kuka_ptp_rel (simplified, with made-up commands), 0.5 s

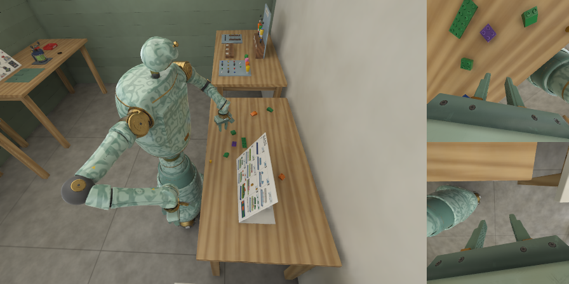R joints 37 95 -62 126 -126 74 166, 282 -432 177, 0 -1 -100, 48 -88 1, 50. L joints 11 47 -35 128 85 -123 48, 296 250 108, -1 0 -100, -71 -70 1, 32. Torso joints 392. Base. Camera 582 -706 1087, -24 62 -74, 95 32 -3

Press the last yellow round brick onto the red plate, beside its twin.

L: PTP_REL {A1 8.82, A2 -20.31, A3 -18.47, A4 -7.29, A5 -4.83, A6 -11.32, A7 -7.37}
